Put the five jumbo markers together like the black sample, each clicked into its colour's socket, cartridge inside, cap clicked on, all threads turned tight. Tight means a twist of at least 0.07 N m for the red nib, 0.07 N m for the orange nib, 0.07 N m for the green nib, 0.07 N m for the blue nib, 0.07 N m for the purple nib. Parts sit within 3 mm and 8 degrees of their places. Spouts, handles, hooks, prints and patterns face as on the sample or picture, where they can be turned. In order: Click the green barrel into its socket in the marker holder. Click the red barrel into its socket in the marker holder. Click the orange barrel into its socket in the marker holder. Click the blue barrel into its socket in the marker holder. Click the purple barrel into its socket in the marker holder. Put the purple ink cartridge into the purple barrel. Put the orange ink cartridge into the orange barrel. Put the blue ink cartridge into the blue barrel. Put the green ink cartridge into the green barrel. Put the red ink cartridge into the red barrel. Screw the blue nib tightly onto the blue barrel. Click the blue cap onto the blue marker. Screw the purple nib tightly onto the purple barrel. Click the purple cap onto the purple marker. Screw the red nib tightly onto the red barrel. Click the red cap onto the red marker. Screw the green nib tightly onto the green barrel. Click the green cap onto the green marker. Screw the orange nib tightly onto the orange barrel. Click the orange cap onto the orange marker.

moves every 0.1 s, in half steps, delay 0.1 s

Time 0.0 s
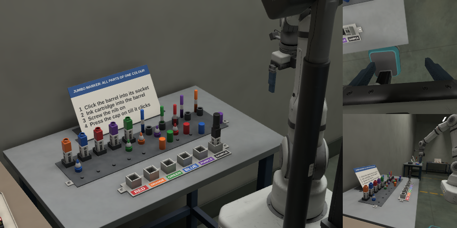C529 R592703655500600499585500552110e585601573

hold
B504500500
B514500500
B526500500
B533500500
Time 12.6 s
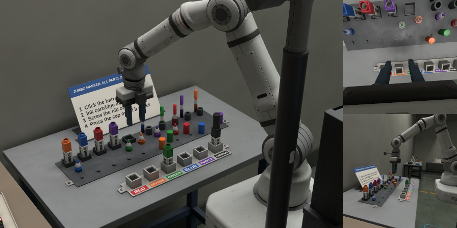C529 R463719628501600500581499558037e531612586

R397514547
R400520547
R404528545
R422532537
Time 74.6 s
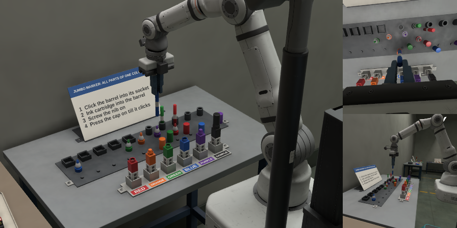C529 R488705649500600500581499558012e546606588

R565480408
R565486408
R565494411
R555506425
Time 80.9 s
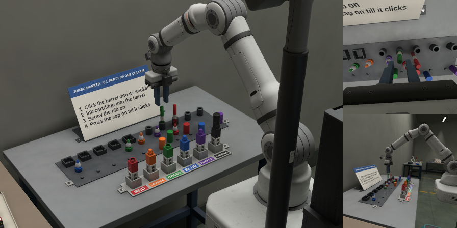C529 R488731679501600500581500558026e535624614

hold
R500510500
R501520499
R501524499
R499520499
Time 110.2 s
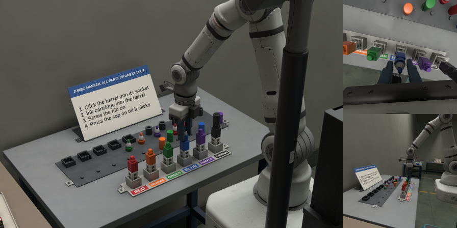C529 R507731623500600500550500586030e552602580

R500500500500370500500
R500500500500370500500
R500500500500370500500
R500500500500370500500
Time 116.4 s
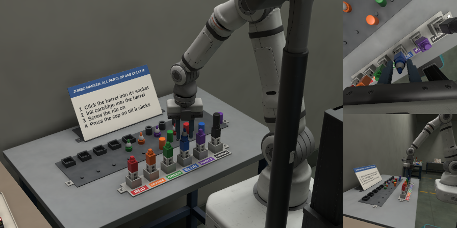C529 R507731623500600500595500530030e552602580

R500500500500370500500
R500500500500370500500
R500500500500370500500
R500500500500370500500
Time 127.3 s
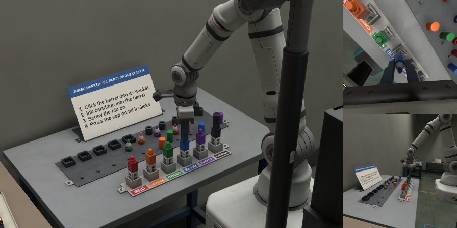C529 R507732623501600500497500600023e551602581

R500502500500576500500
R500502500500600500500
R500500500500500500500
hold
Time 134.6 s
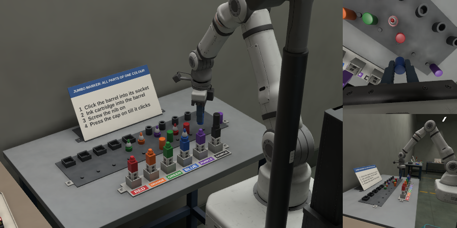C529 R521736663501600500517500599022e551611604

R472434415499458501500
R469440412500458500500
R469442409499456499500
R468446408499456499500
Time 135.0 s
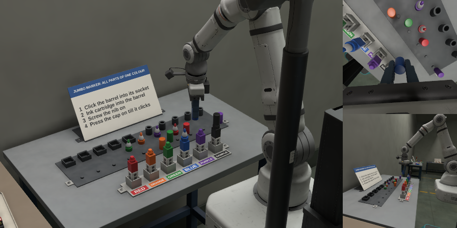C529 R516725648501600501491499600022e554605592

R469450407497454500500
R468456408499454501500
R472474421499460501500
R479492437500470500500
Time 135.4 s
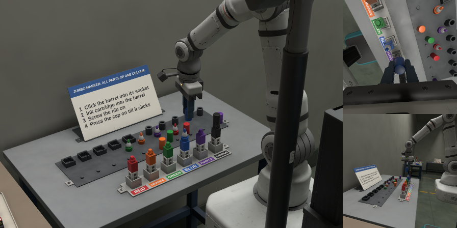C529 R509715628501600501458500591022e560599574

R486508462499482499500
R492514482499490499500
R497512494
R500506500
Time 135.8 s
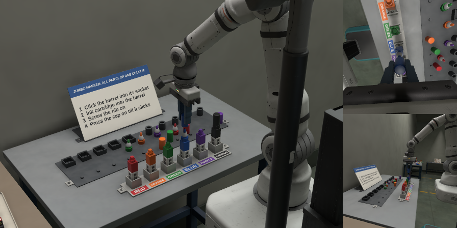C529 R507717623501600500450501586022e560599573

hold
hold
hold
R499514499
R500528497
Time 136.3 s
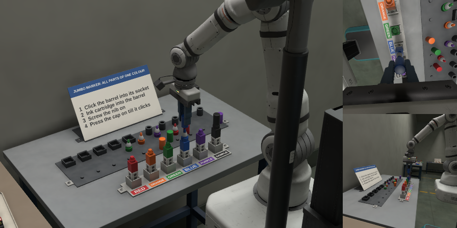C529 R507717623501600500450501586022e559599573

R500536497
R500532500
R500526500
R500522500
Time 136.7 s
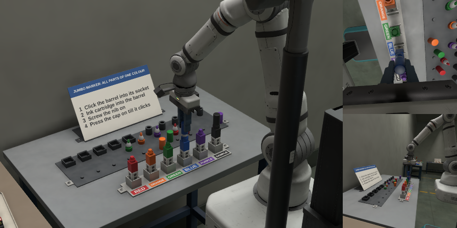C529 R507724623501600500450501586022e556600576

R500516500
R500512500
R500510500
R500512500
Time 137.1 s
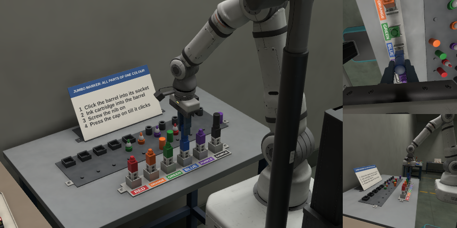C529 R507726623501600500450500586022e554601578

R500516500
R500520500
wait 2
R500524500
R500528500
hold
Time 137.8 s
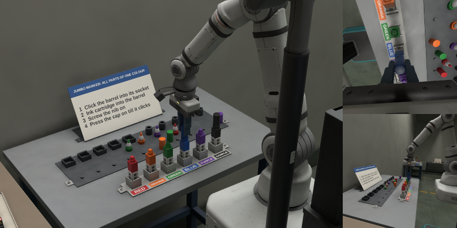C529 R507727623501600500450500586022e554601578

R503528500
hold
hold
hold
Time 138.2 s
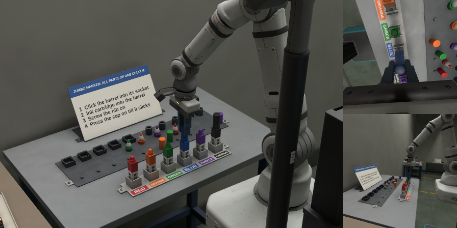C529 R507727623501600500450500586022e554601578

R500514500
R500502500
R500498500500500500500
hold
R501496501
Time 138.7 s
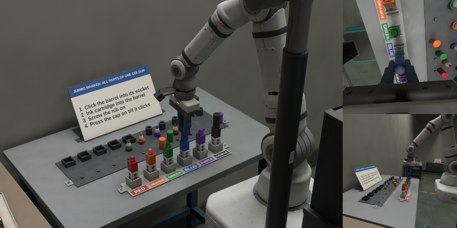C529 R507727623501600500450501586022e555601578

hold
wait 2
R500500500500500500500
hold
hold
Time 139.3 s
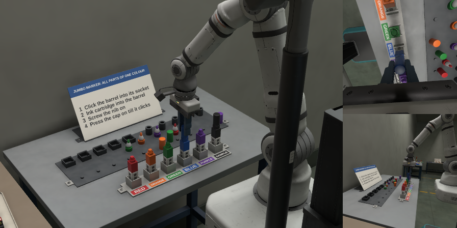C529 R507727623501600499450501586022e554601578

hold
R500500500500500500513
hold
hold
R501500499
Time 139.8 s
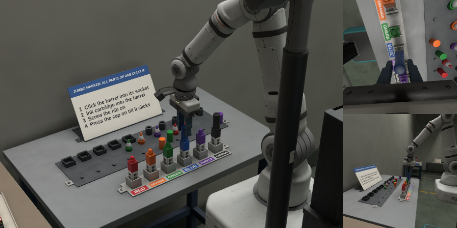C529 R507727623501600499450501586035e554601578

hold
hold
hold
R500474500
R497448503
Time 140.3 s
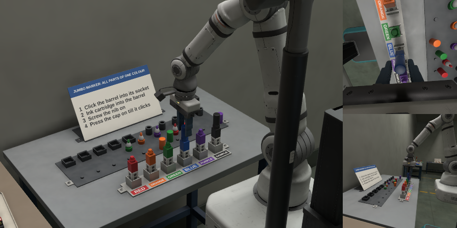C529 R507727622501600499450501586035e555601577

R493420513500502500500
R486416528500506500500
R471438555500510500500
R458472578500514500500
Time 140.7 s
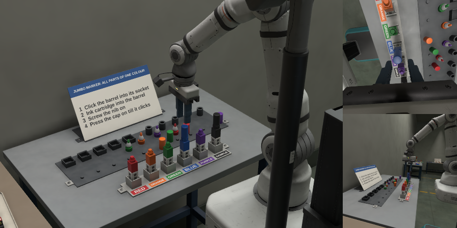C529 R505711626501600500452501588035e559599574

R452510591500516500500
R452534591500516500500
R456548584500516500500
R455556581500516500500
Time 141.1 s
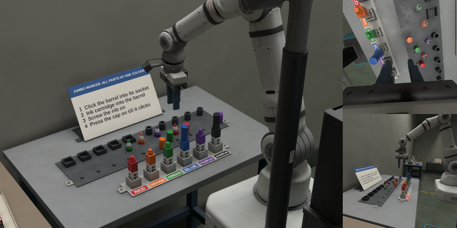C529 R496714644501600499462501592035e548605588

R457564580503514500500
R461568575503512500500
R466576567501512501500
R470582557501510501500
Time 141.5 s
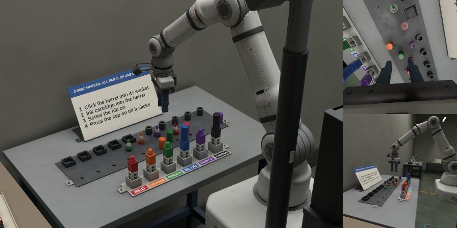C529 R488726659501600500471501596035e537616603

R479576541501508501500
R486562525
R493544510
R497528503
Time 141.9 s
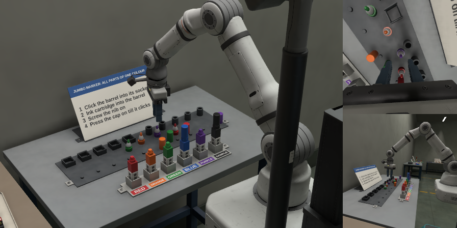C529 R484740666501600500475501597035e532623610

R500514500500500500500
hold
hold
hold
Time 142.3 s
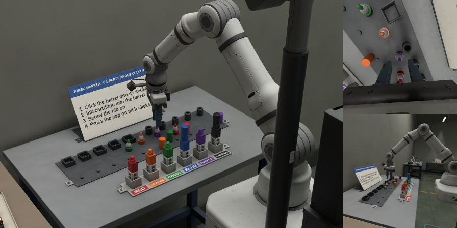C529 R484744667501600500475500597035e530625612

R499516499
R499534499
R500548500
R500548500
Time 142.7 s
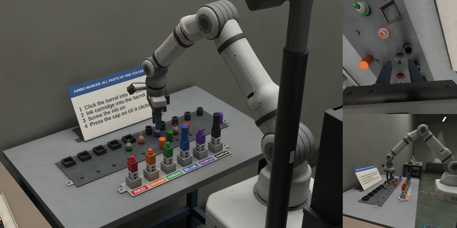C529 R484749667501600500475501597035e528628614

R501542499
R500530500
R500516500
hold
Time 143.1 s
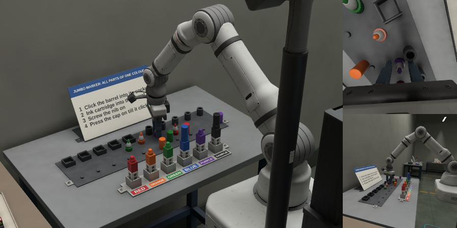C529 R484756667501600500475501597035e526631616

hold
R500498500500502500481
hold
hold
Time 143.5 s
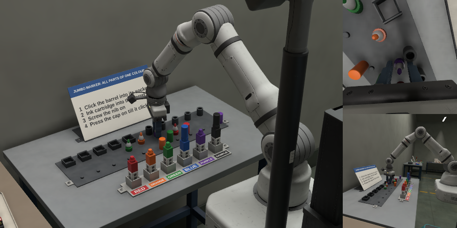C529 R484756667501600500476501597024e526631616

hold
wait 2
R501474499500498500504
R505448494500492500500
R519420482501474501500
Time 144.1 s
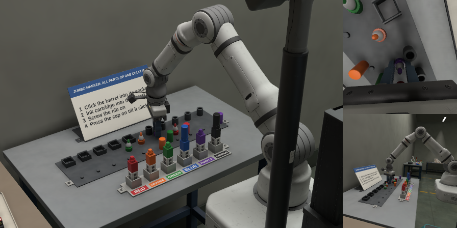C529 R484753667501600500475500597023e528628614

R534412469500456500500
R548416457500438500500
R554428449499428499500
R558444445499422499500
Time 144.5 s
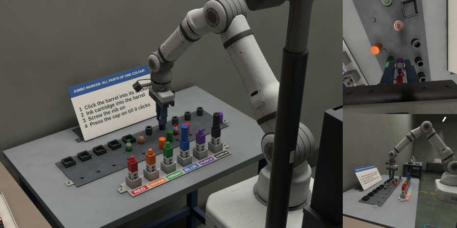C529 R491736660500600500445500583023e538616604

R560452446500420497500
R560460446501420499500
R559462448500420500500
R557468447499420499500
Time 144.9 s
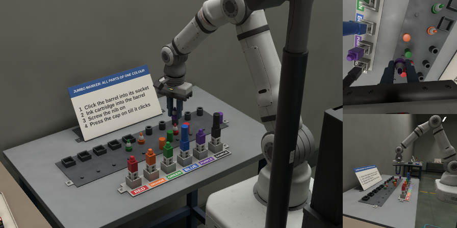C529 R503727649500600501409500542023e548607592

R557472447499420499500
R558480445499420499500
R559486448500422500500
R549502455500434500500
